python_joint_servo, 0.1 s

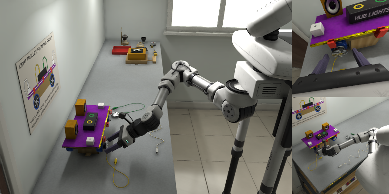R joints 63 98 -104 129 -150 65 92, 789 -24 91, 81 -8 -59, -10 -99 0, 74. Torso joints 640. Base. Camera 724 983 868, -8 -88 -47, -100 8 2
arm.servo_j([1.107, 1.712, -1.814, 2.253, -2.613, 1.140, 1.612])
arm.gripper.move(0.074)
torso.move(0.640)
base.move(0.000, 0.000, 0.000)

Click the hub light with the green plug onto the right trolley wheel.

arm.servo_j([1.131, 1.783, -1.794, 2.333, -2.562, 1.231, 1.603])
